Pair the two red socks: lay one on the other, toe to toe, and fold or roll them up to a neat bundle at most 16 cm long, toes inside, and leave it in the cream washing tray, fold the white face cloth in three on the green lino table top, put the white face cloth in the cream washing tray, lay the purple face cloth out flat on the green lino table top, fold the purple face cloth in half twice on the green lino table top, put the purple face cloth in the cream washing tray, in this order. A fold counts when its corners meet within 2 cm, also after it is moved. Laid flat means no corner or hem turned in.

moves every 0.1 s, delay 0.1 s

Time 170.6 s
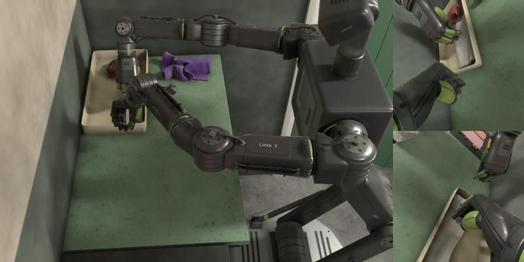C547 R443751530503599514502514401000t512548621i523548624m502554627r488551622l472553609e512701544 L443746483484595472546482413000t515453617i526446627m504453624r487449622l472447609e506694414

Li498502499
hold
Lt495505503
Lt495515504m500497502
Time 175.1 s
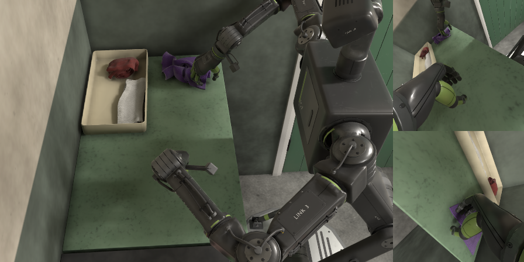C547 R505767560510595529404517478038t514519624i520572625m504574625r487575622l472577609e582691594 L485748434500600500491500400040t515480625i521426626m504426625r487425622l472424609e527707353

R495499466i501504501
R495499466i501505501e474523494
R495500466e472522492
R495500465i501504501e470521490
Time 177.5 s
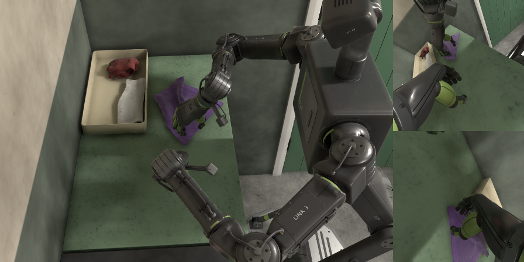C547 R492758492511595529404518478040t514519624i522576626m504574625r487575622l472577609e526725556 L485748434500600500491500400040t515480625i521426626m504426625r487425622l472424609e527707353

hold
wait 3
R501500501
hold
hold
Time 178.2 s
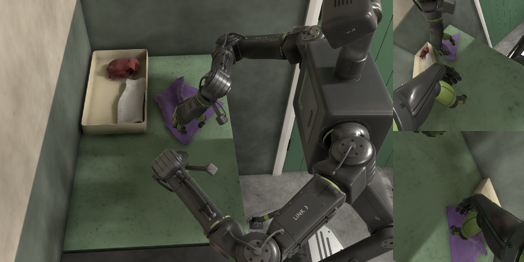C547 R492757492511595530404518478040t514519624i521574626m504574625r487575622l472577609e526724556 L485748434500600500491500400040t515480625i521426626m504426625r487425622l472424609e527707353

hold
R503499505498498500500 L501500508500501500500
R506500512497495500500 L501502518500503500500
R511501522496491500500 L502505532499506500500
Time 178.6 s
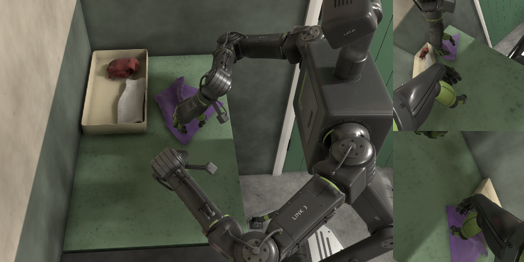C547 R493757493510595528405518475040t514519624i521574626m504574625r487575622l472577609e527724558 L485748436500600501490501400040t515480625i521426626m504426625r487425622l472424609e527707354

R514501529494488500500 L503507543499508500500e478504532
R516501533492486500500 L503507550500509500500e476503539
R517501534492485500500 L502507552500509501500e478504542
R518501534493484500500 L503508552500510501500e480507547
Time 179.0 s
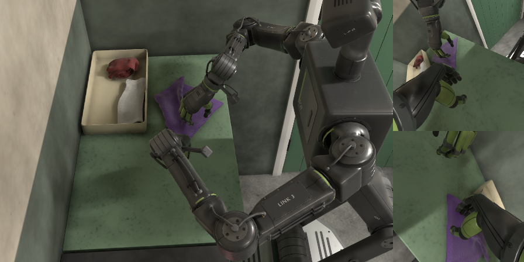C547 R499758507505598519412513454040t514519624i521574626m504574625r487575622l472577609e548718579 L486752458500600500476500403040t515480625i521426626m504426625r487425622l472424609e515709372

R518501533493484500500 L503508551500510500500e483506549
R517501533492485500500 L503509551501510500500e486504551
R517501534492485500500 L502508550501510501500
R516501532492485500500 L502507548501509501500
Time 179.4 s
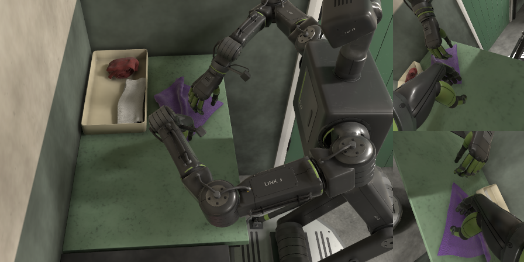C547 R506759520502599510424508436039t514519624i521574626m504574625r487575622l472577609e566706590 L487756478501600500463500407040t515480625i521426626m504426625r487425622l472424609e510711388

R515501529493486500500 L503507545500508501500
R511500521495490500500 L502505533500506501500
R506500513497494500500 L501503520501504500500e500495525
R503500506499497500500 L501501508501502500500
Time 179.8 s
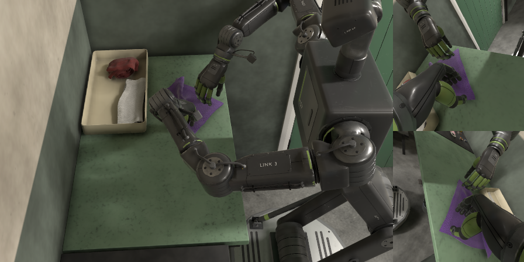C547 R511760531500600501436501423039t514519624i521574626m504574625r487575622l472577609e582692594 L487759496500600500453500412040t515480625i521426626m504426625r487425622l472424609e509712409

R502499500
hold
R501499499500500500500
hold
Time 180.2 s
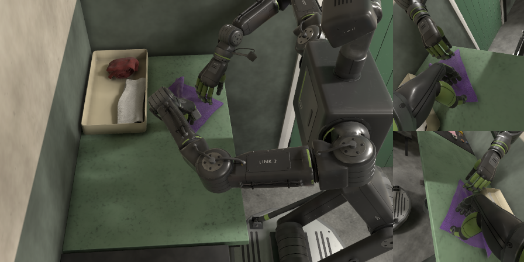C547 R511760532500600500438500422039t514519624i521574626m504574625r487575622l472577609e583690594 L487759497500600500452500412040t515480625i521426626m504426625r487425622l472424609e509710412

R501499499
R501500498
R501505495499500501500 L502505500501501500500e500499502
R500511493498501501500 L502511501502501499500e500500504
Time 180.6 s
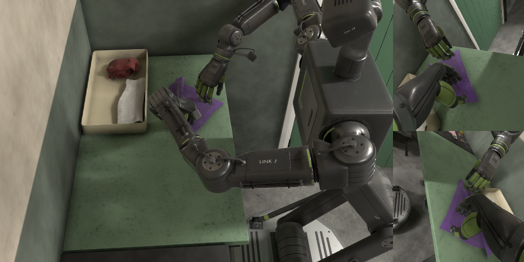C547 R511760532500600500438500422039t514519624i521574626m504574625r487575622l472577609e583690594 L487760497500600500452501412040t515480625i521426626m504426625r487425622l472424609e509711412

R500515494499501501500 L502515501e502504503
R500516496500501501500 L502516500501501500500e502508505
R501513498 L502513499
R501508499 L501508499
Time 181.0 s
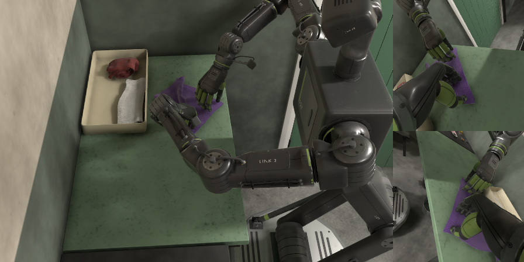C547 R511767530499600498437498423039t514519624i521574626m504574625r487575622l472577609e581693594 L488767498501600502451502413040t515480625i521426626m504426625r487425622l472424609e509712413

L501504499
R501502499
Rt501500501
Lm500499501
Rt501505501i500495500m500496501r500495500l500494500 Lt500495500i500506500m500504501r500505500l500504500
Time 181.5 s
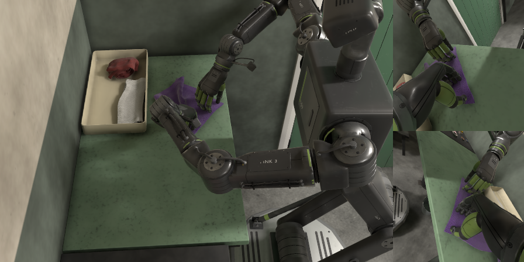C547 R511768530498600499436498423039t514519624i521574625m504574625r487575622l472577609e580694594 L488767498501600502451503413040t515481625i521426626m504426625r487425622l472424609e509713413

R500502498t501506500 L501503499
R499503497i500494500m500495501r500495500l500494500 L502502500t500494500m500505500r500505500l500504500
R499503497499500500500t501503500i500494500m500494500r500495500l500495500 L502503501t500494500i500507500m500506500r500505500l500505500
R499503497t500503499i500494499m500494499r500495500l500495500 L502503501t501494500i500507500m500506500r500505500l500505500
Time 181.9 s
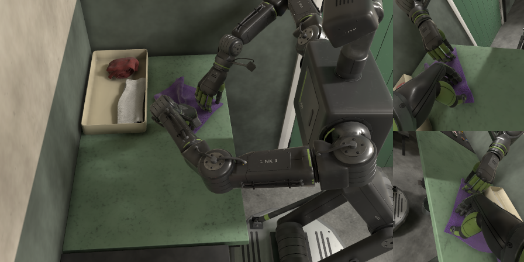C547 R510768529499600499436498423035t515519625i521570626m504570626r487570622l472570609e580694594 L488767499501600503451503413033t514478625i521430626m504430626r487431622l472428609e509713414

R499503496i500493499m500493499r500495500l500495500 L502502501t501494500i500507500m500506500r500505500l500505500
R499503497i500493499m500494499r500495500l500495500 L502503501t500493499i500508499m500506499r500505500l500506500
R499503497t501504500m500495500r500495500l500495500 L502503500t500493499i500509499m500506499r500505500l500506500
R499502497i500496500m500495500r500495500l500495500 L501503500t500493499i500508499m500506499r500505500l501506500
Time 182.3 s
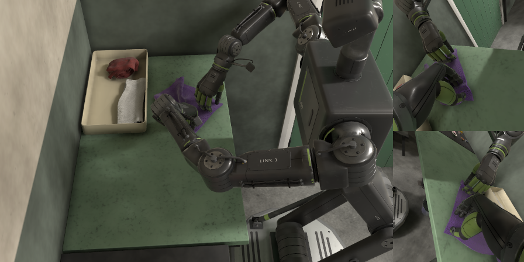C547 R510768528499600498436498423031t514517625i521563625m504564625r487563622l472564609e579695594 L489767500501600503451503413022t515473625i521436626m504436625r487437622l472435610e510713415

R499502496t501504500i500496500m500495500r500495500l500495500 L501503500i499508499m500505500r500505500l501506500
R498503496i500496500m500494499r500495500l500495500 L501502500t500496500i499502499m500505500r500506500l500506500
R498503496i500496500m500494499r500495500l500495500 L501502500t500496500m500505500r500506500l500506500
Ri500496500m500494500r500495500l501495500 L501503500t500495500m500505500r500506500l500506500
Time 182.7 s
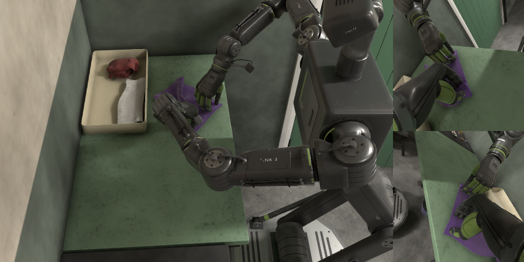C547 R509768527499600498436498423029t514515625i521558625m504559625r487557622l472558609e578697593 L490767501501600503451503413012t515469625i521441626m504442625r487443622l472443610e510713415

R499503497i500496500r500495500l501495500 L502502500t500494500m500505500r500506500l500506500
R498503496i500496500m501494500r500494500l500495500 L502502501t501493500m500506500r500506499l500506499
Ri500496500m501494499r500494500l500495500 Lt501492499m500506499r501506499
Ri500496500m500494499 Lt501495499m500506499
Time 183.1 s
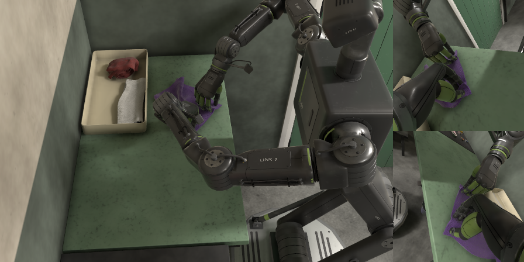C547 R508768526499600499437498423023t514515625i521553625m504553626r487551622l472551609e577698593 L490767502501600503451503413007t514466626i521441625m504447626r487450622l472450609e510713416

Ri500496500m500494500 L500503498t501494498m500502499r500499500l500499500
R501502499i500496499 L500502498t502480494i500507498m501505498l500497500
R501498500500500500500t501517498m500497499 L500498498t504467485i500515494m501509495
R501492501t503532493i499489496m501493496 L499491499t506459478i499520491m501512493
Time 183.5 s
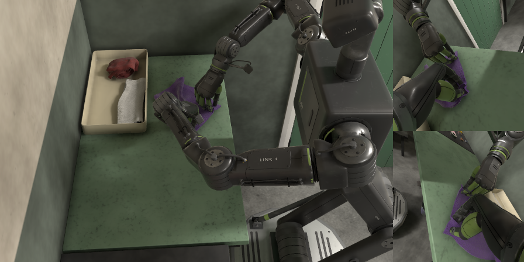C547 R508768526498600498437498423016t514517625i521548625m504549627r487547622l472549609e577698593 L490767502501600503451503413002t514462625i521442625m504447626r487451621l472449609e510713416

R499480502t504542485i498483492m501489493 L498480499i499518492
R499470502501500499500t504537483i498481490m501489493 L497470500499500501500
R499467502i497479489m501489494 L496466499e496479503
R499469502501500499500t504534483m500489494 L497469499499499500500e496479505
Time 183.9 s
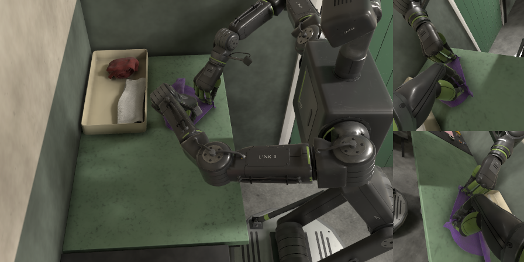C547 R507759527499600499437499423000t515534623i521548625m505547625r487547622l472549609e578695594 L489758502500600502451502413000t515460624i523443624m502446626r487450622l472448609e509709416

R499476502i497478488 L498476499499499500500r500501500
R499484502t505534484 L498484499499500501500
R500492501 L499492499
Rt505534483
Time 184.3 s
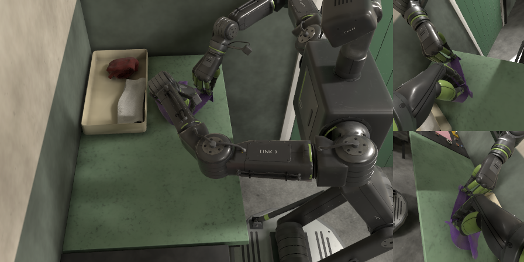C547 R506750528500600499437499423000t514536623i521548625m504548625r487547622l472549609e579693594 L488749503500600501451501413000t515460624i524444624m502446626r487451622l472448609e508703417

hold
R502499500501500500500
R501499499 L500498497
R498495496501499500500 L499494492500498500500
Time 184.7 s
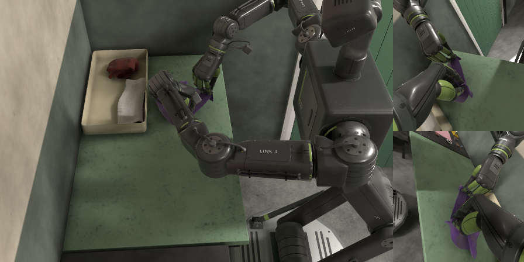C547 R506749528500600500437500422000t514536623i521549625m504548626r487547622l472549609e579693594 L488749503500600501451500413000t515460624i524444624m502446626r487451622l472448609e508702417

R494489490501497500500 L497489486500496500500
R489480481500494500500 L493480477500494500500e496486478
R484472474500492500500 L491472469499492500500e496479471
R481467470501490500500 L490467464499490500500e498480466
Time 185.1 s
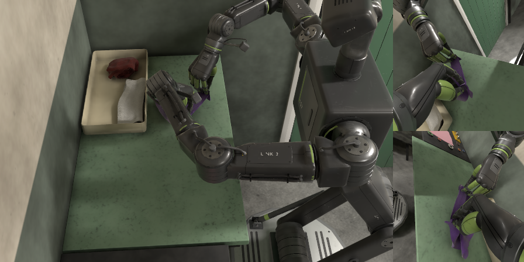C547 R502743522500600500442499418000t514536623i521548625m504548626r487547622l472549609e573698593 L486742496500600500457500410000t515460624i524444624m502446626r487451622l472448609e507699411

R481466469501490499500e450515483 L490466463500490500500e500482464
R480465468500490500500 L490465462500489500500
R480466469500490500500 L491465462500489500500
R480468469500489501500 L490467463500490500500
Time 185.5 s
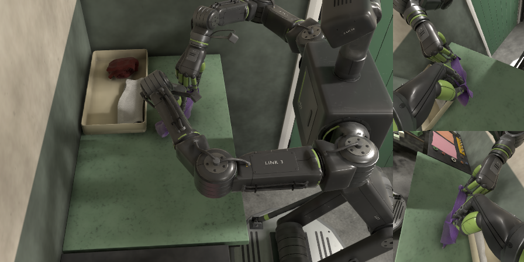C547 R493729509500600500456500410000t514536623i521548625m504548626r487547622l472549609e552705586 L481728481500600500471500404000t515460624i524444624m502446626r487451622l472448609e507691395

R478470469501489502500 L488470464500490501500
R474476469501490503500 L484476465500490503500e507485476
R469482468501491504500 L480481465500490505500
R466487469501491506500 L478486466500490506500
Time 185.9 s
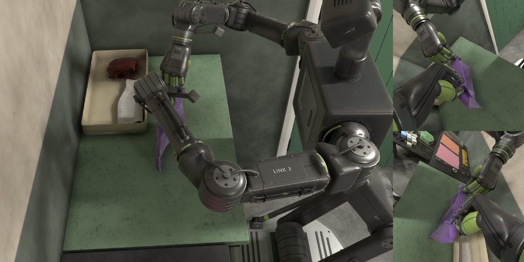C547 R482717496497600501471500404000t515537623i521548625m504548626r487547622l472549609e532704572 L474716465497600501486500401000t514459624i524444624m502446626r487451622l472448609e510685382

R465489469501490507500 L477488466499490506500
R465490469501490507500 L476489466499490506500
R464490469502491507500 L476489467500490507500
R466490471502491507500 L478489468500491507500e508493485
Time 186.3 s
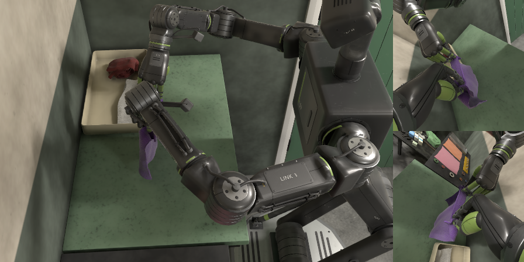C547 R466712482488599501486499401000t515537623i521548625m504548626r487547622l472549609e518700556 L463712451488599499502499400000t514459624i524444624m502446626r487451622l472448609e513682373

R469491473501492507500 L480490471500492506500
R476493481500494506500 L485492478500493504500
R484495489500496504500 L491494486499495503500
R492498497 L496497494
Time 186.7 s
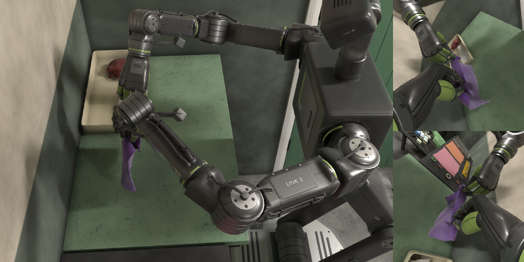C547 R454709471481598501497500400000t515537623i521548625m504548626r487547622l472549609e510695540 L454708440480598498513501401000t514459624i524444624m502446626r487451622l472448609e516680368

hold
L502500501500500500500
R500501503
hold
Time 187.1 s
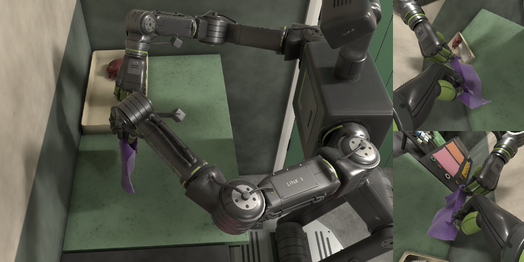C547 R452708470480598500498500400000t515537623i521548625m504548626r487547622l472549609e509694538 L454708439479598497514500401000t514459624i524444624m502446626r487451622l472448609e517680367

hold
hold
hold
hold
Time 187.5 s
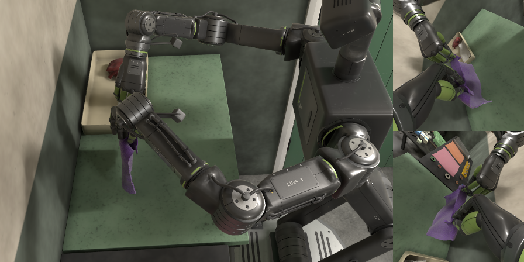C547 R452708470480598500498500400000t515537623i521548625m504548626r487547622l472549609e509694538 L454708439479598497514500401000t514459624i524444624m502446626r487451622l472448609e517680367

hold
hold
hold
hold
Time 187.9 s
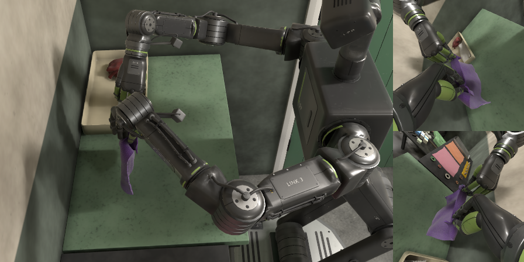C547 R452708470480598500498500400000t515537623i521548625m504548626r487547622l472549609e509694538 L454708439479598497514500401000t514459624i524444624m502446626r487451622l472448609e517680367

hold
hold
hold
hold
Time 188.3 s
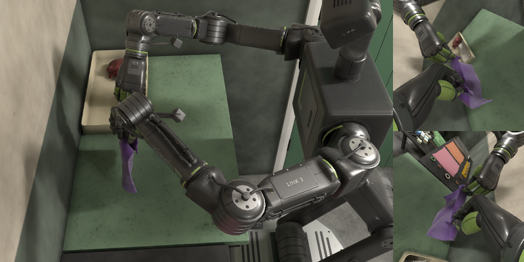C547 R452708470480598500498500400000t515537623i521548625m504548626r487547622l472549609e509694538 L454708439479598497514500401000t514459624i524444624m502446626r487451622l472448609e517680367

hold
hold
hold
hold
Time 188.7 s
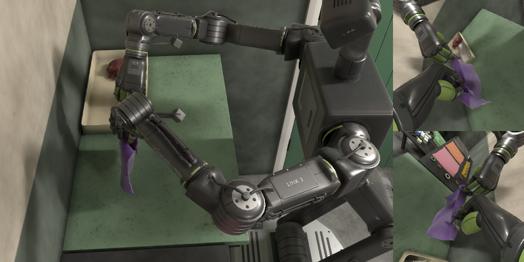C547 R452708470480598500498500400000t515537623i521548625m504548626r487547622l472549609e509694538 L454708439479598497514500401000t514459624i524444624m502446626r487451622l472448609e517680367

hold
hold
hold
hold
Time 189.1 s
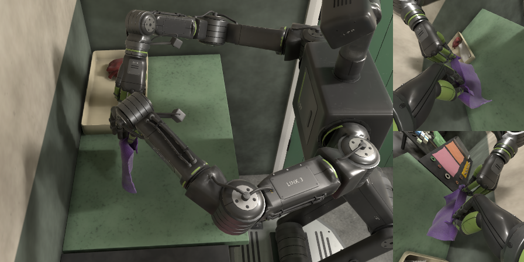C547 R452708470480598500498500400000t515537623i521548625m504548626r487547622l472549609e509694538 L454708439479598497514500401000t514459624i524444624m502446626r487451622l472448609e517680367

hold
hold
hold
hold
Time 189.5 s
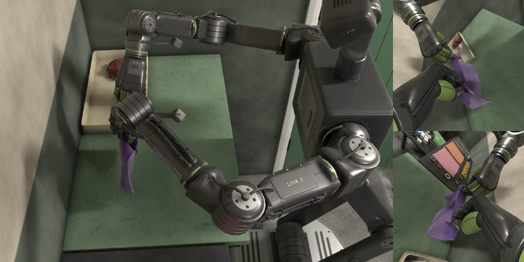C547 R452708470480598500498500400000t515537623i521548625m504548626r487547622l472549609e509694538 L454708439479598497514500401000t514459624i524444624m502446626r487451622l472448609e517680367

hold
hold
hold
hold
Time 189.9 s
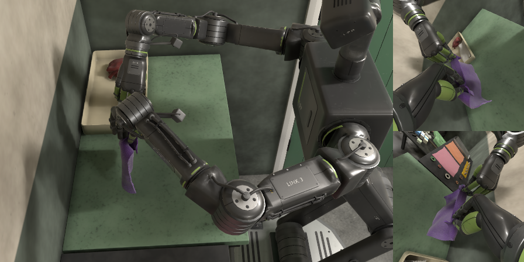C547 R452708470480598500498500400000t515537623i521548625m504548626r487547622l472549609e509694538 L454708439479598497514500401000t514459624i524444624m502446626r487451622l472448609e517680367

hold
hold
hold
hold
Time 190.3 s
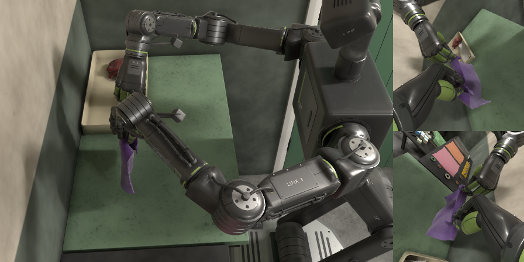C547 R452708470480598500498500400000t515537623i521548625m504548626r487547622l472549609e509694538 L454708439479598497514500401000t514459624i524444624m502446626r487451622l472448609e517680367

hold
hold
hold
R500507503 L502506501
R501515503 L503514501
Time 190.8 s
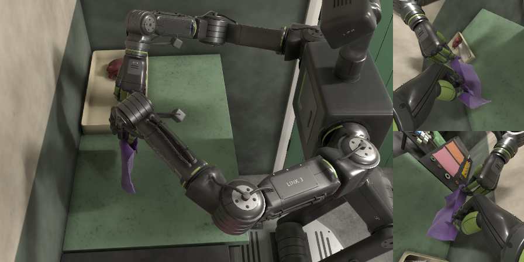C547 R452708470480598500498500400000t515537623i521548625m504548626r487547622l472549609e509695538 L454708439479598498514500401000t514459624i524444624m502446626r487451622l472448609e517680367

R504526503500500500500e504514509 L506525500
R509534504500500499500 L511533501500500499500
R517538504500501498500 L519537502500500497500
R525540504500501496500 L526539502500500496500
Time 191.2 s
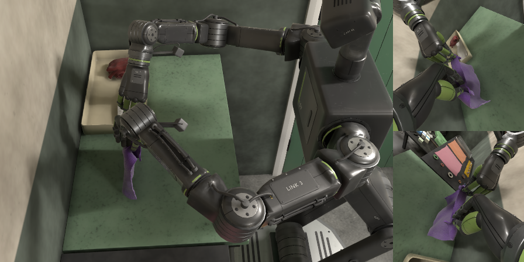C547 R454718470480598500499500400000t515537623i521548625m504548626r487547622l472549609e511699541 L455717439480598498514500401000t514459624i524444624m502446626r487451622l472448609e518684364

R530537504500500495500 L531536502501500495500e508514487
R533536505500501495500e514523519 L535535502501500494500
R535536505500501494500e515520519 L537534502501500494500
R536533504500501494500 L537532503501501494500
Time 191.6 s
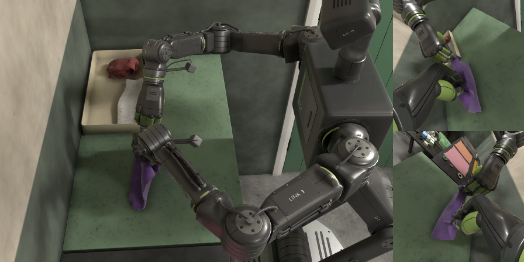C547 R466734471487599501499501400000t515537623i521548625m504548626r487547622l472549609e516710548 L468734439487599498514500401000t514459624i524444624m502446626r487451622l472448609e521691358

R537534504500501493500 L538533502501501493500
R537532505499500494500 L539531502501500493500
R539531504499500495500 L541530503500500494500
R541527504500501496500 L542526503500500496500
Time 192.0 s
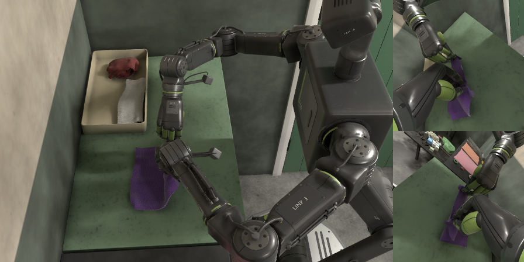C547 R482748471496600500499500400000t515537623i521548625m504548626r487547622l472549609e522718555 L483748440496600500514501401000t514459624i524444624m502446626r487451622l472448609e526697353

R543522505 L544521503
R543516504500500499500 L545515503
R541510504 L542509503500500499500
R537506503 L537505503
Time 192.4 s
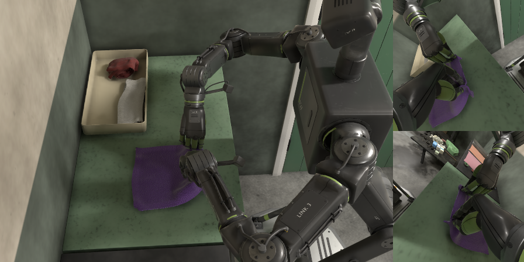C547 R499757472499600500498500400000t515537623i521548625m504548626r487547622l472549609e530724562 L501757441499600500514500401000t514459624i524444624m502446626r487451622l472448609e531701348

R526506501 L526505504
R515509498 L516508505500501499500
R506511494 L506511508
R501512491 L500512510e491505510
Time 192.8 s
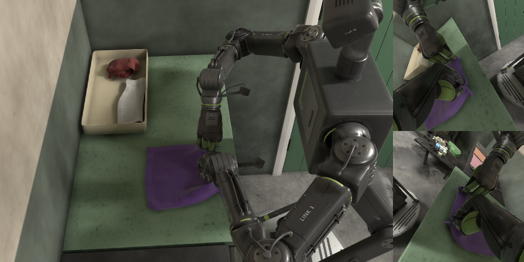C547 R511761473499600501498501400000t515537623i521548625m504548626r487547622l472549609e535726565 L512760443499600500514500401000t514459624i524444624m502446626r487451622l472448609e533703347

R500513491 L499513509e492505509
R500512492 L499512508
R500509495 L500509505
R501506498 L501507502
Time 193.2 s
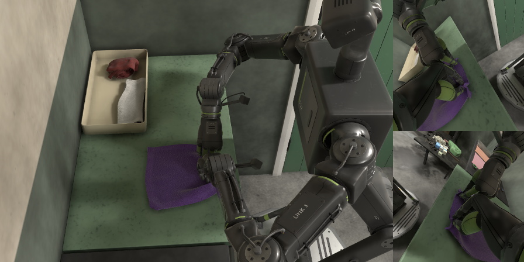C547 R510766469500600500498500400000t515537623i521548625m504548626r487547622l472549609e534730562 L511765447500600500514500401000t515459624i524444624m501446626r487451622l472448609e530706350

hold
R501502500
hold
hold
R502502505t505529486i497482491m501492495r500502500l499502501 L503502495t504470484i496515494m503510495r500497500l500498501
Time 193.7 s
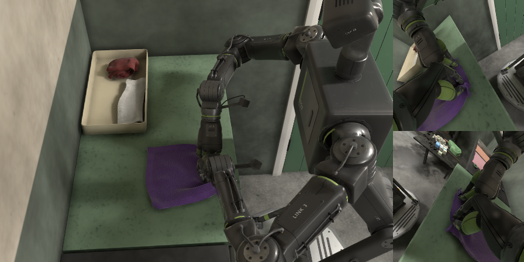C547 R510768468500600500498500400000t514537623i521548625m504548625r487547622l472549609e534730562 L511767447500600500514500401000t515457623i524443625m501447626r487451622l472448609e529707351

R504503510t502512495i499502499m500506499r500508500l498510501 L505503491t502490495i497502498m503498498r500488501l498491502
R505503513t501490501i500519501m500518501r498526502l499522501 L506503488t500514501i499488501m502485500r499478501l499481501
R506502514t501482502i500523501m500520501r499525500l500521500 L507503487t500524502i498484501m501482500r500483500l501479499
R506502514t501477503i499520500m501517500r501519499l502517499 L508502487t499529502i498484501m501484499r501491499l502485499
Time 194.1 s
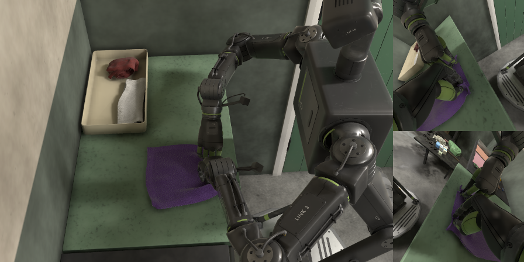C547 R511768472499600500498500400007t515536622i521558625m503558625r486563623l471564611e537729566 L512767444499600501514501401008t516460623i522436625m503437625r487435623l471435611e533706347

R506502512t500484501i499519498m502519499r502507498l501509499 L508501488t499523500i498488500m502486499r501493499l502492499
R506502512t500490500i499515498m502515499l501505499 L508502488t500517499i499491500m502490499
R505502513t500491500i500512499m501512499 L508502487l500499500
R505501513 L508501487t500497500m501497500r500499500l500501500
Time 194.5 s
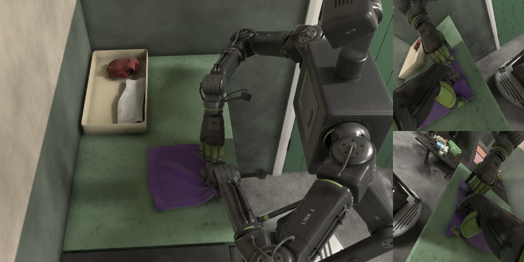C547 R513768476499600500498500400041t515520624i520577624m505577624r488575621l472576609e540728569 L514767440499600501514501401051t515486624i520421625m504421625r488427621l473424609e536706344

R505499513t501507500i501499501m499500501 L507500488t501478498i500511499m500505500r500501500
R503491509t502523496i500487500m499492500 L505492491t500493501i501500500m500504501r500499500l500499500
R501483504t503537490i500479499m499487500 L503483496t500498501i500499500m500504501r500499500l500499500
R498480500t503535486i500479497m500488498e493489501 L498480499m500504500r500499500
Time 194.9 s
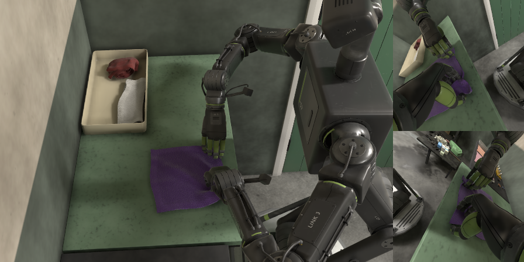C547 R514767481500600500498500400041t516525624i521580624m504582624r488575621l472577609e543726573 L516766435500600501514501401040t515476623i521422625m504420625r488426621l473424609e540704341

R495482501500501500500t498482504i501502501m500497501 L494482499500499500500t500497500i500503500m500501500
R491482501500504500500 L491482498500496500500t501481496i500513499m500504499
R489482501500507500500m500503502 L490482497500493500500t500501500i500504500m500503500
R491486501500511500500i500504501 L490486498500489500500i500505500
